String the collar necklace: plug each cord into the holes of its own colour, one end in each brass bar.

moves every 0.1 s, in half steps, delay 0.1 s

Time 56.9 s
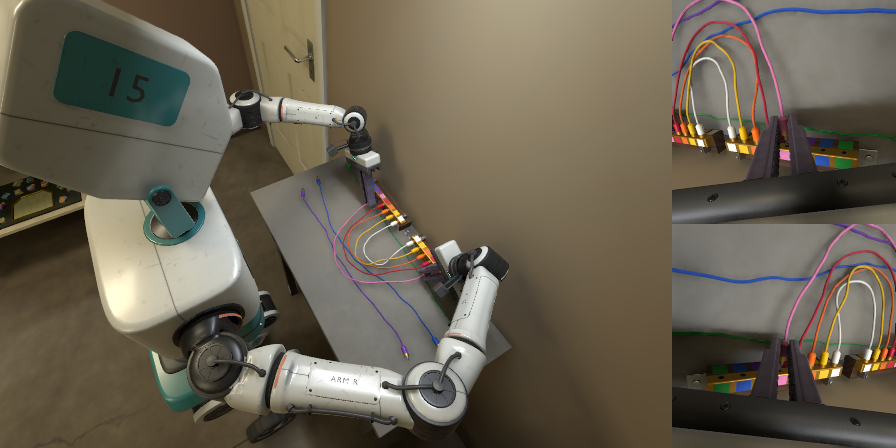C555 R564704359479591537456458579011e538629273 L530704420521590463456543579011e441641453

R515500506 L517500509
R521500511 L521500511
R523500511500502498500 L523500511500500498500
R524498514503502496500 L524500514503498494500
R530500517505504495500 L530500517
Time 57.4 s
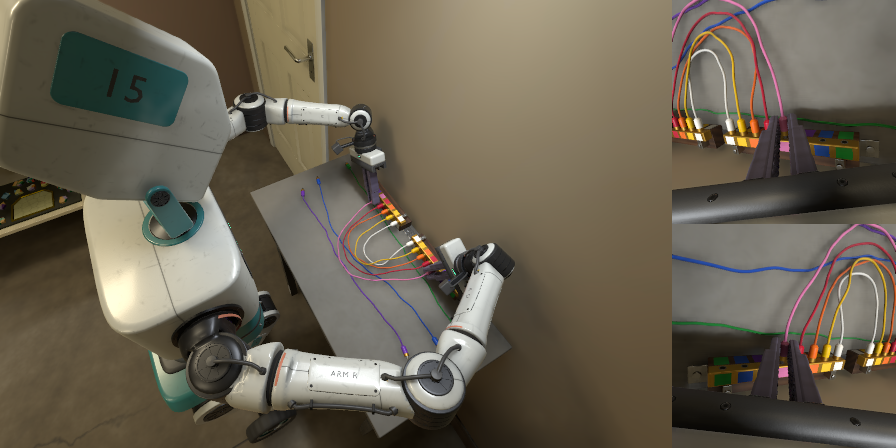C555 R567704361478591536456458579011e538630277 L533704422520591463456542579011e446641450

R532500517505504493500 L534500519503496492500
R532500517
R513500506503502496500 L513500508503496494500
R500500498502502498500 L500500500500498498500
R496500497500502500500 L498500500
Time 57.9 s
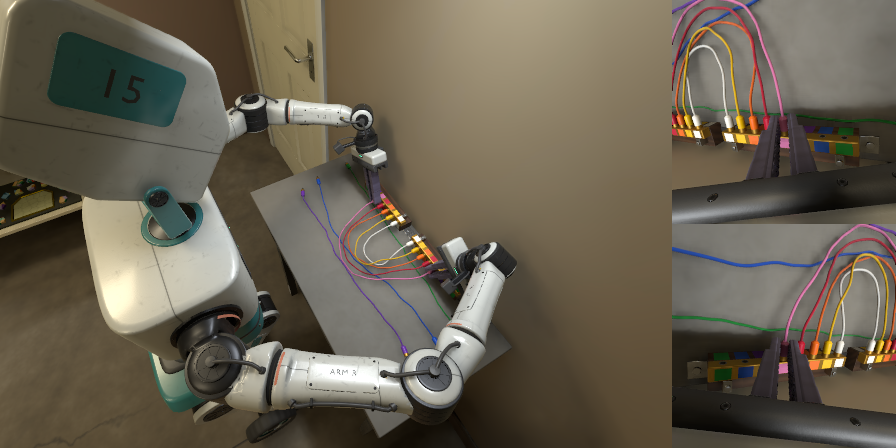C555 R568704361479591537456458579011e538630278 L534704423520591463456542579011e446641449

L498500500
hold
R498500498500500500500
hold
hold
L498500500
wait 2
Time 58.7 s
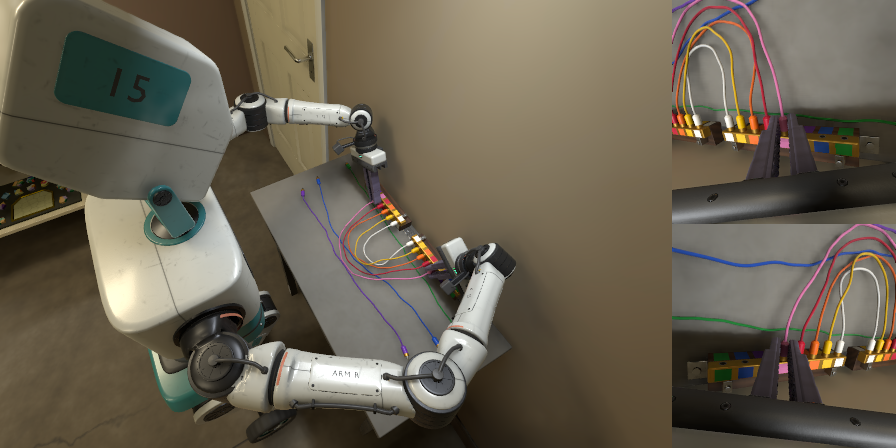C555 R568704361480590537456457579011e538630276 L534704423521590463456543579011e445641451

R498500498500500500513 L496500499500500500513
hold
hold
hold
hold
hold
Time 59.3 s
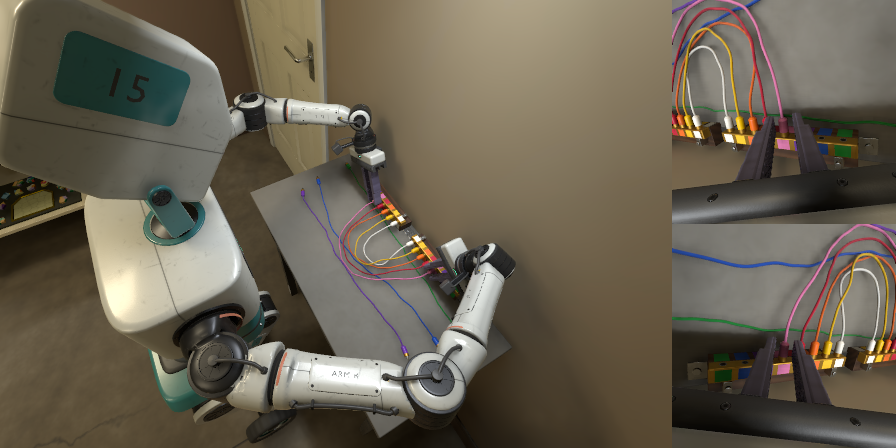C555 R568704361480590537456457579024e538630276 L534704423521590463456543579024e444641451

R496490487498502500500e498484488 L492492501
R487470468498508500500 L477478503
R478458446494526497500 L456468510504492503500
R470464429488550496500 L435466515507478505500
R465472422484566498500 L423470517511468508500
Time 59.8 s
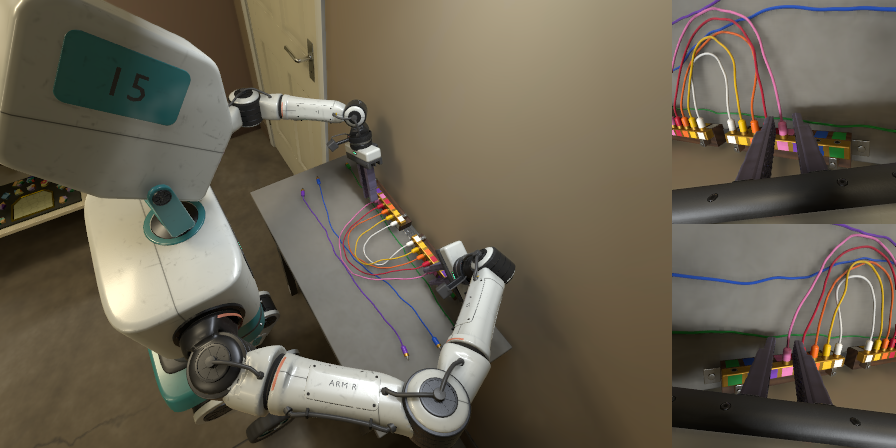C555 R566699354484592537463460584024e536625267 L529700423521591464454541578024e440639454

R465480424482572499500 L416476518511462510500
R466488428482572501500 L416484518510458514500
R468494431481572503500e476480460 L416490518512456516500
R469496433481572505500e480480471 L415494518512454516500
R471500435483572508500e485486480 L414498520510452518500
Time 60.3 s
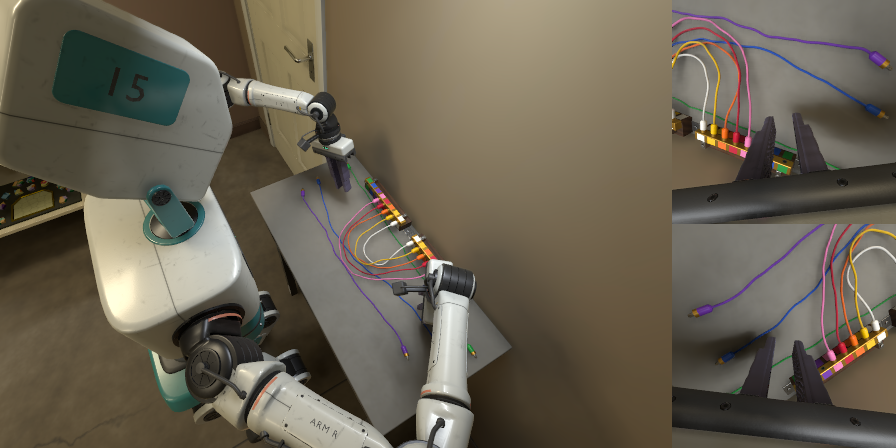C555 R556694332508597523529476592024e526616246 L505694429522596485422526557024e417630464

R471504437484574512500e488494484 L416502520507450519500
R472508439486574512500e490498486 L416508518507450521500
R474512442488572514500e492504487 L421512517505450521500
R474518446489572517500 L425518515503450521500
R478522456492562515500 L442524512501458518500
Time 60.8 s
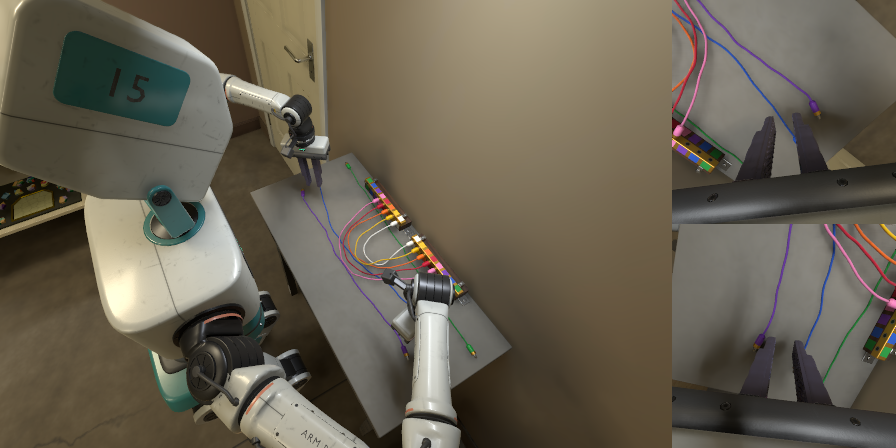C555 R549695317507600506580491560024e524616242 L484695433510599498403510520024e409629465

R486524472493542509500e499520492 L462526509500472514500
R494520485495524505500 L481520505499486508500
L494510501
R500502500
L500500500
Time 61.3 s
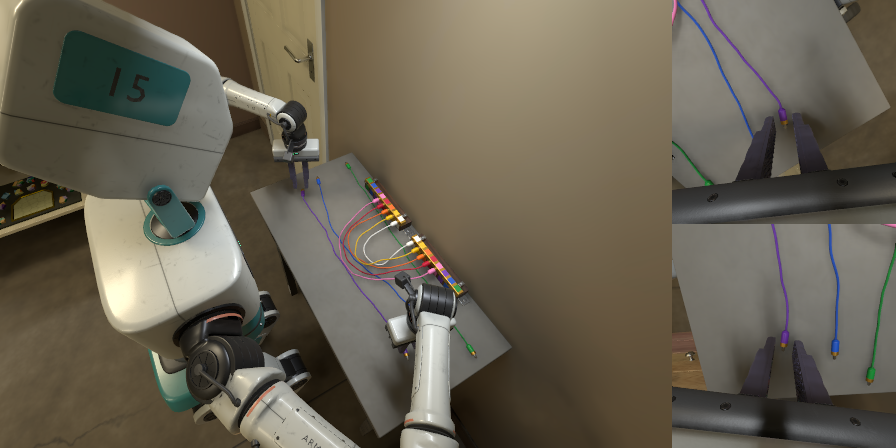C555 R545700310500600500596500528024e523620240 L475700435500600500400500497024e406630465

hold
R500512502 L502512500500496500500
R502534502502498500500 L504534501500488500500
R502548502500496500500 L504548501500488500500
R502548500500498500500 L502548500500494500500
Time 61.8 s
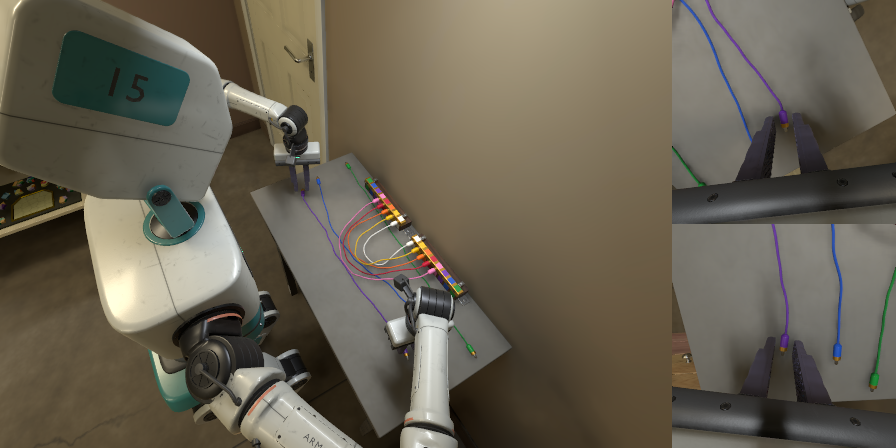C555 R545705311500600500596500530024e524621240 L475705436500600500400500492024e406631465

R500534500 L502534500
R500518500 L500518500
R500508502500500500476 L500508500500500500476
hold
L500500500
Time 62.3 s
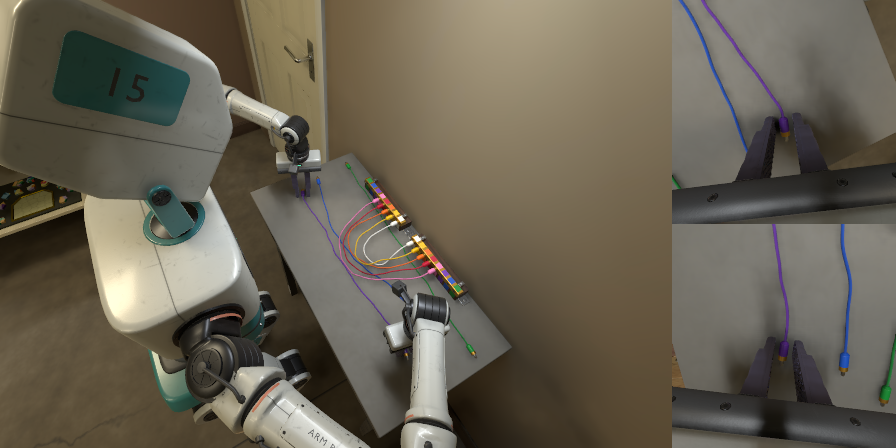C555 R546712311500600500595500530024e525623242 L475712436500600500400500490022e407634465

hold
hold
hold
R501486506500494498500 L505490497500502498500
R501464518503486496500 L510470489500506498500e508484501
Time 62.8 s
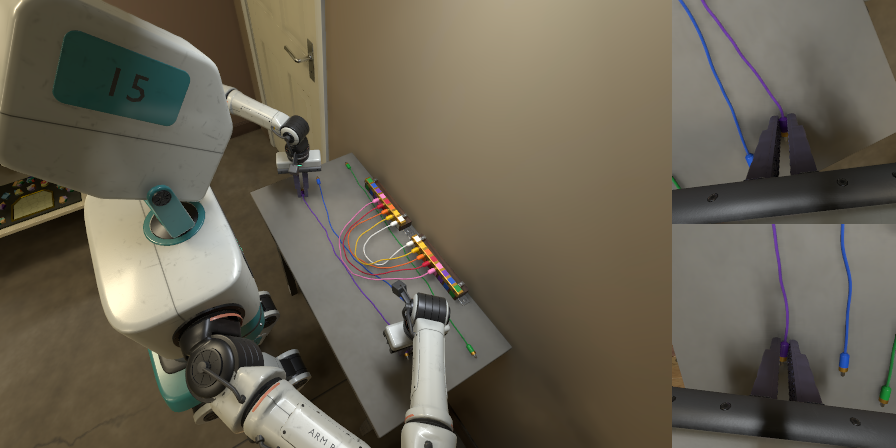C555 R546712311500600500595500531011e525623242 L475711436500600500400500490011e407634465

R505454535503468492500 L523458481501518494500e514480498
R510460544506446489500 L542456476500534486500e519484497
R517468549510432487500 L556464476499546482500e519490497
R519478551512428488500e501490504 L562474479497550481500e520496499
R521486552514428488500 L563484483495552481500e514502498
